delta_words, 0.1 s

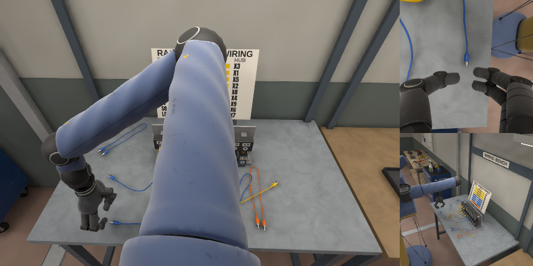R -357 785 371, 0 100 -1, -15 -1 -99, 24, tips 0 -24 158, 15 22 160, -15 22 160. Base. Camera 853, 0 70 72, 100 0 0

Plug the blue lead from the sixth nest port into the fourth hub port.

R right 11 down 14 near 2 ccw 1 open 1t500500500i500500500m500500500 B500500500
